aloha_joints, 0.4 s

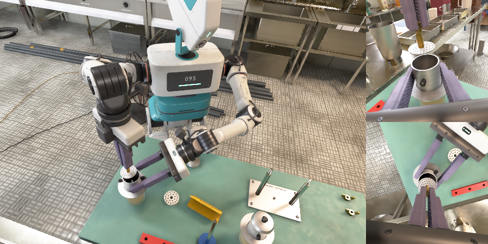R joints 125 23 -105 40 -68 115 -108, 555 -284 205, 0 0 -100, 82 57 0, 5. L joints 76 -4 -63 64 -86 40 -29, 552 -280 106, 17 -94 -31, -98 -17 0, 51. Torso joints 194. Base. Camera 924 -235 699, -69 19 -69, 22 97 5
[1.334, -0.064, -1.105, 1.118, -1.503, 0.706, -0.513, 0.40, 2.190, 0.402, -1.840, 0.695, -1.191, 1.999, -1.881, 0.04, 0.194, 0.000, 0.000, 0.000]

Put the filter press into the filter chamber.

[1.334, -0.064, -1.104, 1.118, -1.503, 0.706, -0.513, 0.29, 2.165, 0.480, -1.827, 0.856, -1.181, 1.931, -1.796, 0.00, 0.194, 0.000, 0.000, 0.000]
